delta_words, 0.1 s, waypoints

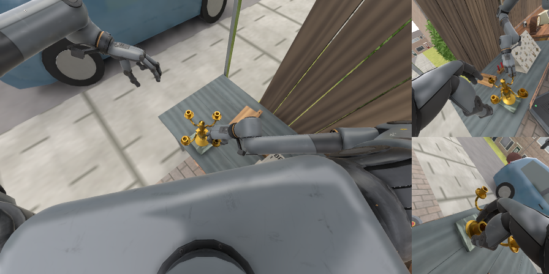R 53 629 255, -2 100 4, -95 -3 31, 34, tips 17 22 123, 26 72 125, 6 72 125, -13 40 66. L -223 388 409, 23 95 -21, -96 20 -19, 67, tips 17 -5 124, 27 -88 125, 6 -88 125, -13 -41 67. Base. Head -11 66. Camera 834, 0 91 41, 100 0 0

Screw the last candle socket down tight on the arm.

R right 1 up 1 away 2 ccw 12 open 1t500499500i500499500m500500500r500500501 L left 1 tipaway 0 open 1t500500500i500500500m500500500r500500499 B500500500
